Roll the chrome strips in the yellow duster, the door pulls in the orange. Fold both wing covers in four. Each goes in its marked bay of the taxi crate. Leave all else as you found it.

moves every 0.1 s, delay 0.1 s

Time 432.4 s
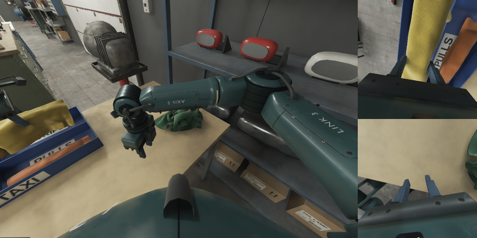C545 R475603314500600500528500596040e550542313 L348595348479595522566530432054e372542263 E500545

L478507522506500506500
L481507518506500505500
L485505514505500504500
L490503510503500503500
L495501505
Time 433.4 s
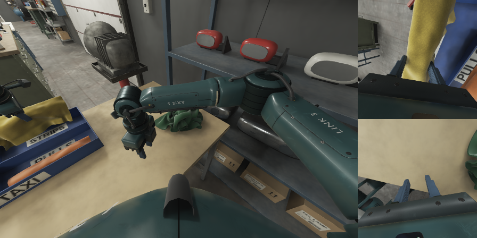C545 R475604314500600500528500596040e550542313 L337600359469590532563544436054e375545270 E500545

hold
hold
hold
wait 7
L500501500
L500503500499500499500
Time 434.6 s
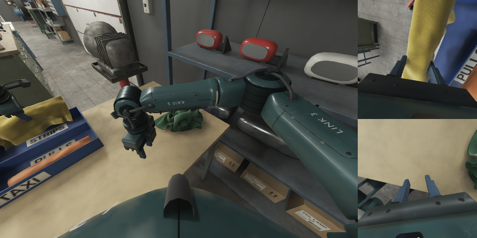C545 R475604314500600500528500596040e550542313 L337600359470590532563544436054e375545270 E500545

L500506501498500499500
L499509501498500498500
L499511501498500498500
L499511501498500498500
L499512501497500497500
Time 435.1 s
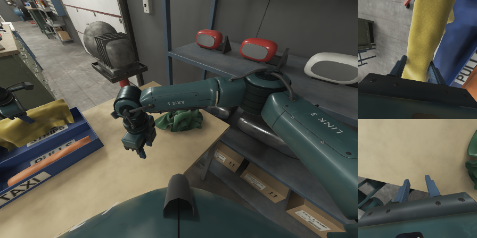C545 R475604314500600500528500596040e550542313 L336605359472592528564540434054e377546273 E500545

L500512501497500497500
L501512500497500497500
L502512499497500497500
L503512497496500497500
L505511495496500496500
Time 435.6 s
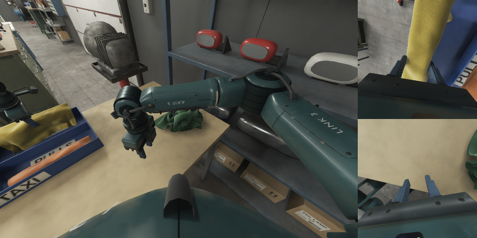C545 R475604314500600500528500596040e550542313 L337612359478595523566532432054e380549279 E500545

L507509493496500496500
L507508492496500496500
L508508492496500496500
L508509492496500496500
L508509493497500496500
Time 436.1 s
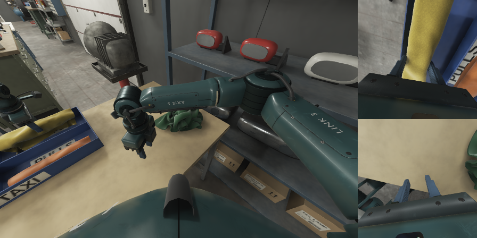C545 R475604314500600500528500596040e550542313 L340617356484598515568522430054e382551281 E500545

L508508493497500496500
L507509493497500497500
L507510493496500497500
L506510494496500496500
L506509495497500496500
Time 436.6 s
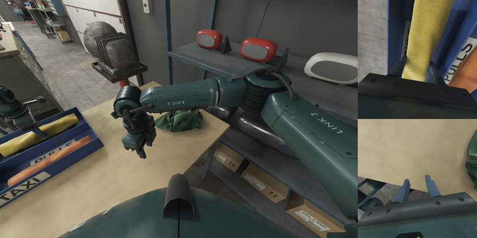C545 R475604314500600500528500596040e550542313 L344623351492599508569512429054e383553282 E500545

L505510494497500497500
L505511495497500497500
L505510496497500497500
L504508497497500497500
L503506497497500498500
